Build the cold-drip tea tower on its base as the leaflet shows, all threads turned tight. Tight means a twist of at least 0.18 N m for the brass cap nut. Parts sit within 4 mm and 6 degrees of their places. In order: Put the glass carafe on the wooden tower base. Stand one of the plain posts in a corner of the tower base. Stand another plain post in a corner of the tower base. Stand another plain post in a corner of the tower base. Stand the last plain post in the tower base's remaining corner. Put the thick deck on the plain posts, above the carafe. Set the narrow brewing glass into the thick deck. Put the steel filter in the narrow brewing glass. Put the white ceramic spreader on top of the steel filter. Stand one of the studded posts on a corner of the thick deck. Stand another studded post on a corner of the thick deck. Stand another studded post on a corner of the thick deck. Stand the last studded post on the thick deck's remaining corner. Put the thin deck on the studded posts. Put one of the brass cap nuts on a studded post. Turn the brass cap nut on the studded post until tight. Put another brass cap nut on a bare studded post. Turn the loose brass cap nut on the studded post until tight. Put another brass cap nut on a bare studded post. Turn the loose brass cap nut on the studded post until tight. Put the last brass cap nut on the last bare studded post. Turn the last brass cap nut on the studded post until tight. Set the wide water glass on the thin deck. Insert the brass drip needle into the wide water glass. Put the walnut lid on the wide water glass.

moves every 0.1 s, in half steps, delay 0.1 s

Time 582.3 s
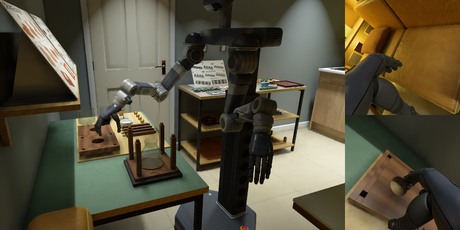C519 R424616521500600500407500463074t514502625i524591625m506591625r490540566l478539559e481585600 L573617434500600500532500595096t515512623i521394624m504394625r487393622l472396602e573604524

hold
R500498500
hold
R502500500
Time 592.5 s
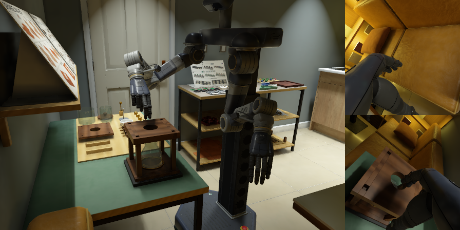C519 R471579489500600498534498406091t514494625i524600626m506600626r490540566l479539559e469562581 L573617434500600500532500595096t515512623i521394624m504394625r487393622l472396602e573604524

R446500588500512500500
R444504589500512500500
R444506589502514500500
R444508591502514500500e502516566
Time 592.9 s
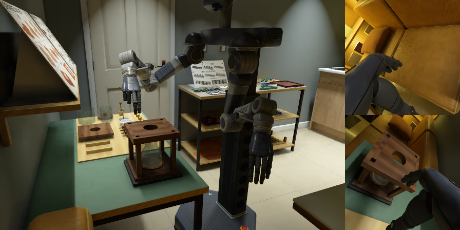C519 R458580508500600498525498403093t515493624i524601626m506601626r490540566l479539559e468568595 L573617435500600500532500595096t515512623i521394624m504394625r487393622l472396602e573604524

R444512591502512500500e506514567
R446514590502512500500e511516561
R446514590500514498500e513516555
R444514589500514498500e515512552
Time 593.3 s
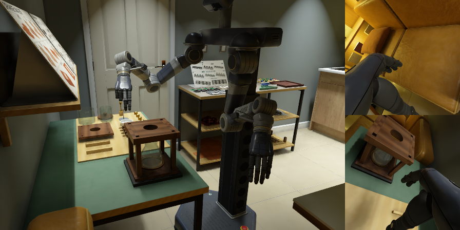C519 R444583531500600498513498401093t515493624i524601626m506601626r490540566l479539559e471573613 L573617435500600500532500595096t515512623i521394624m504394625r487393622l472396602e573604524

R444516589502512500500e516508548
R446516590502512500500e514506545
R446514590502514500500
R444514587502514500500
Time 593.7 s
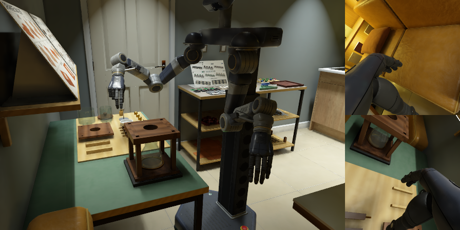C519 R432587551500600499503499400093t515493624i524601626m506601626r490540566l479539559e474575623 L573617435500600500532500595096t515512623i521394624m504394625r487393622l472396602e573604524

R444516587500512500500
R444516589500512500500
R446514590502514500500
R446514588502514502500e501486532
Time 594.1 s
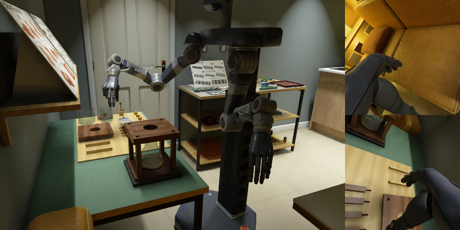C519 R420590568500600499494499400093t515493624i524601626m506601626r490540566l479539559e476575629 L573617435500600500532500595096t515512623i521394624m504394625r487393622l472396602e573604524

R446514588502512502500
R444514589502512500500
R444514587500514500500
R446516586500514502500
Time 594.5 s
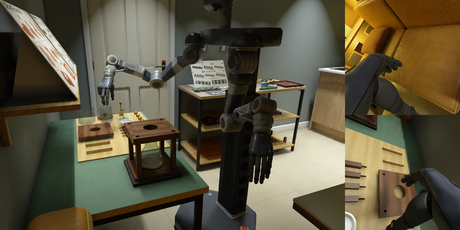C519 R408594588500600499484499401093t515493624i524601626m506601626r490540566l479539559e476572635 L573617435500600500532500595096t515512623i521394624m504394625r487393622l472396602e573604524

R455526576502512500500
R462534563502510500500
R477536536
R493534513
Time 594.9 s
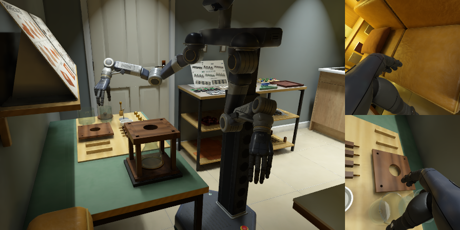C519 R398600603501600499476500403093t515493624i524601626m506601626r490540566l479539559e474567637 L573616435500600500532500595096t515512623i521394624m504394625r487393622l472396602e573604524

R502522502
hold
hold
hold
hold
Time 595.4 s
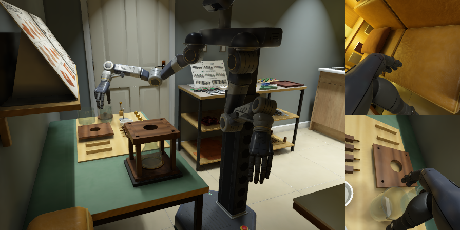C519 R398604604500600500476500403093t515493624i524601626m506601626r490540566l479539559e475568636 L573617435500600500532500595096t515512623i521394624m504394625r487393622l472396602e573604524

hold
R502498498
R502496496
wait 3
R502512500
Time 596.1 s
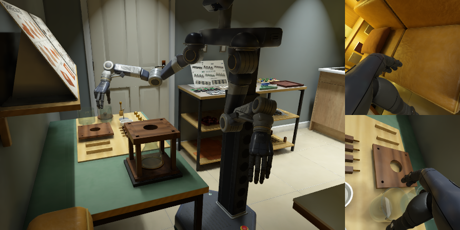C519 R397604604500600500476500403093t515493624i524601626m506601626r490540566l479539559e474568636 L573617435500600500532500595096t515512623i521394624m504394625r487393622l472396602e573604524

R504524500
R504526500e506504503
R502524500
R502522500
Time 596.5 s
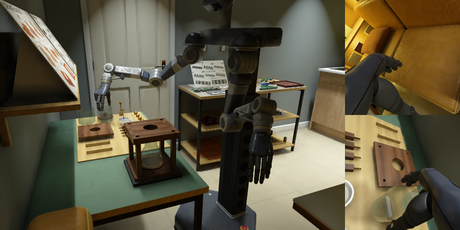C519 R398608604500600500476500403093t515493624i524601626m506601626r490540566l479539559e475569636 L573616435500600500532500595096t515512623i521394624m504394625r487393622l472396602e573604524

R504518498
R502510498
hold
R502498500
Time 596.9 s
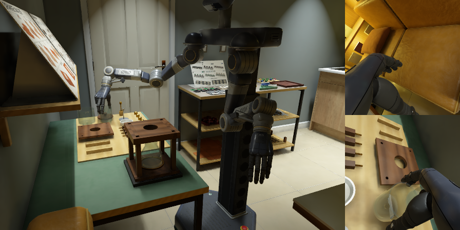C519 R398613604500600500476500403093t515493624i524601626m506601626r490540566l479539559e476570636 L573617435500600500532500595096t515512623i521394624m504394625r487393622l472396602e573604524

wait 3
Rt500505500i500495500m500496500
hold
Rm500496500
Rt500504500i500496500m500496500
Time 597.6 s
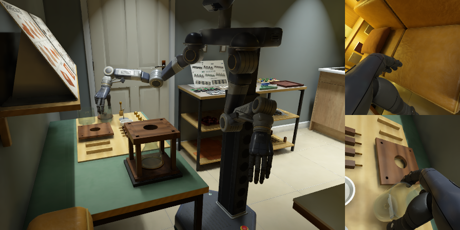C519 R398613604500600500476500403084t515498624i523596626m506597626r490540566l479539559e476570636 L573617435500600500532500595096t515512623i521394624m504394625r487393622l472396602e573604524

Rt500504500i500496500m500496500
Rt500504500i500496500m500495500
Rt500504500i500496500m500495500
Rt500504500i500496500m500495500
Rt500504500i500496500m500495500
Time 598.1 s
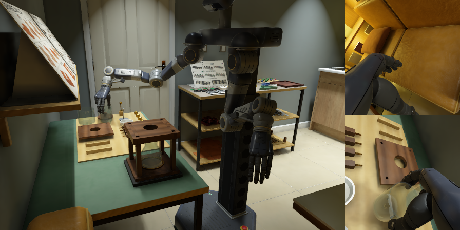C519 R398613604500600500476500403073t515502625i523591626m506591626r490540566l479539559e476570636 L573617435500600500532500595096t515512623i521394624m504394625r487393622l472396602e573604524

Rt500501500i500496500m500495500
Rt500503500i500499500m500499500
Rt501512500i500496500m500496499r500500498l500500499
Rt501520499i500493500m500492498r500500497l501500497
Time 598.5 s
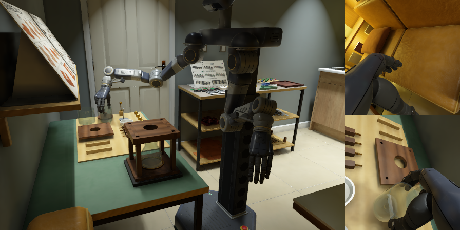C519 R398613604500600500476500403069t515504624i524588625m506588626r490540565l479539559e476570636 L573617435500600500532500595096t515512623i521394624m504394625r487393622l472396602e573604524

Rt501521499i499491500m500490499
Rt501522499i499489500m500489499r500500497l501501497
Ri499488500m500488499r500500497
Rl500500498
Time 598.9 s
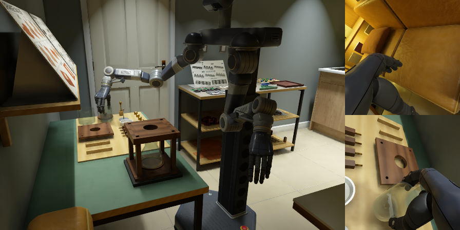C519 R398613604500600500476500403067t515506625i524588626m506587625r490540561l479540555e476570636 L573617435500600500532500595096t515512623i521394624m504394625r487393622l472396602e573604524

Rr500500497l500500498
hold
R502486500t501522498m500489498r500501497l500501498
R502466500
R502444498
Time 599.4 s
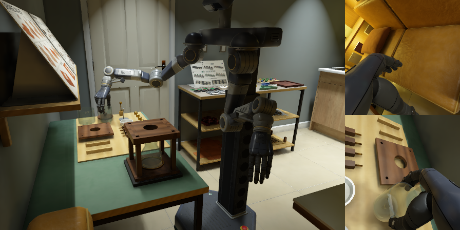C519 R398612604500600500476500403067t515506625i524588626m506587625r491540558l479540553e476570636 L573617435500600500532500595096t515512623i521394624m504394625r487393622l472396602e573604524

R506430499r499501499l500501499
R511426487500502500500
R521428470500504500500
R535442447500504500500r500502499
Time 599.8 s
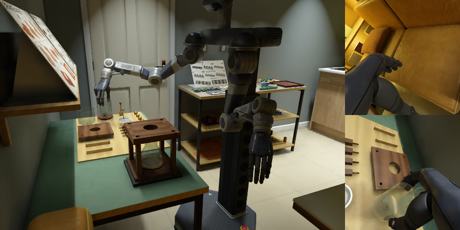C519 R398598603500600500475500403066t515505624i524587626m506587625r490542557l478541552e474567637 L573616435500600500532500595096t515512623i521394624m504394625r487393622l472396602e573604524

R549460426500506500500e512522495
R556472413500508500500e515526491
R558476411498508500500
R558476411498506500500
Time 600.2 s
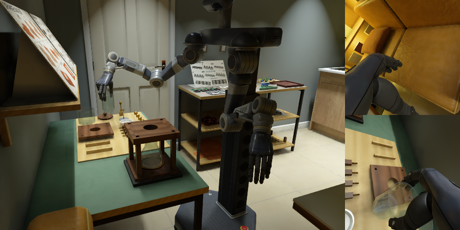C519 R407589588500600500471500404066t515505624i524587626m506587625r490543556l478542551e477571636 L573616435500600500532500595096t515512623i521394624m504394625r487393622l472396602e573604524

R556476411500506500500
R556474411500508500500
R558472411500508498500
R558470413498506498500e485496471
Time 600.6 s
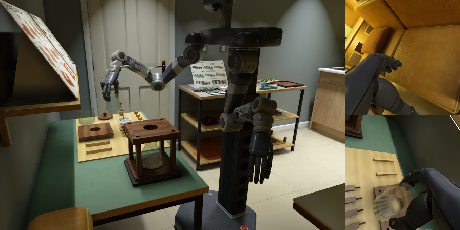C519 R419584568499600500465500406066t515505624i524587626m506587625r490543556l478542551e477575631 L573617435500600500532500595096t515512623i521394624m504394625r487393622l472396602e573603524

R556468413498506500500e481490468
R556468413500506500500e477488460
R556468413500506500500e474484454
R556466415500508500500
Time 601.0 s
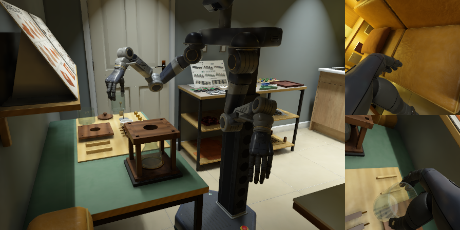C519 R432578548500600500461500408066t515505624i524587626m506587625r490543556l478542551e473574623 L573617435500600500532500595096t515512623i521394624m504394625r487393622l472396602e573603524

R554464414498508500500
R556464415498506500500
R556464415500506500500
R556466415500508500500
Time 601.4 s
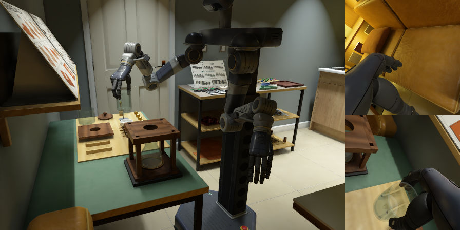C519 R443570529500600500456500410066t515505624i524587626m506587625r490543556l478542551e468569610 L573617435500600500532500595096t515512623i521394624m504394625r487393622l472396602e573604524

R556468415500508500500e484460426
R556468415498506502500e491458425
R556470415498506502500e499460420
R556476413500508500500e507464416
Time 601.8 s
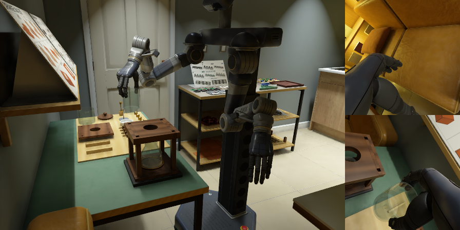C519 R455563509500600500451500413066t515505624i524587626m506587625r490543556l478542551e464560593 L573617434500600500532500595096t515512623i521394624m504394625r487393622l472396602e573604524

R558482413500508500500e516464413
R558484413498508500500e521464418
R556486413498508500500e527464420
R556492417498506502500e535470423
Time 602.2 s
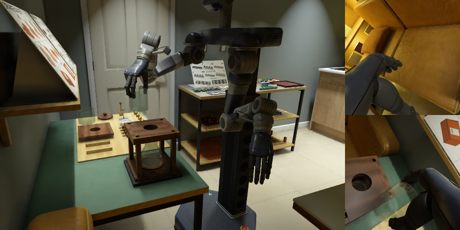C519 R467560489500600500446500416066t515505624i524587626m506587625r490543556l478542551e467552575 L573617434500600500532500595096t515512623i521394624m504394625r487393622l472396602e573603524

R553498422498506502500e538474431
R540508439
R523522468498502500500
R509524491
